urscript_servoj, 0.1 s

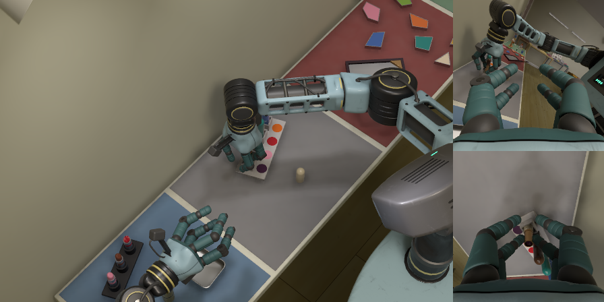R joints 73 24 -77 74 74 -92 53, 549 -116 849, 0 0 -100, 100 -9 0, 21, tips 19 -19 131, 19 19 131, -19 13 130, -19 -13 130. L joints 9 31 -4 111 -62 76 -125, 419 98 1013, 0 -100 0, -87 0 50, 32, tips 19 24 131, 19 -24 131, -19 -24 131, -19 24 131. Torso joints 651. Base. Camera -62 527 2288, 38 -37 -85, -74 -67 -4
servoj([1.2794, 0.4219, -1.3402, 1.2880, 1.2871, -1.5993, 0.9181]) # right
rq_move(207) # right
set_thumb([0.019, -0.019, 0.131]) # right
set_index([0.019, 0.019, 0.131]) # right
set_middle([-0.019, 0.013, 0.130]) # right
set_ring([-0.019, -0.013, 0.130]) # right
servoj([0.1538, 0.5430, -0.0647, 1.9305, -1.0757, 1.3307, -2.1858]) # left
rq_move(182) # left
set_thumb([0.019, 0.024, 0.131]) # left
set_index([0.019, -0.024, 0.131]) # left
set_middle([-0.019, -0.024, 0.131]) # left
set_ring([-0.019, 0.024, 0.131]) # left
set_torso([0.651])
set_base([0.000, 0.000, 0.0000])

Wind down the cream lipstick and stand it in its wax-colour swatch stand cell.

servoj([1.2786, 0.4219, -1.3404, 1.2856, 1.2864, -1.5974, 0.9159]) # right
set_thumb([0.019, -0.020, 0.131]) # right
set_index([0.019, 0.020, 0.131]) # right
set_middle([-0.019, 0.014, 0.130]) # right
set_ring([-0.019, -0.014, 0.130]) # right
servoj([0.1550, 0.5432, -0.0653, 1.9299, -1.0764, 1.3307, -2.1852]) # left
set_ring([-0.019, 0.023, 0.131]) # left
set_base([0.000, 0.000, -0.0001])
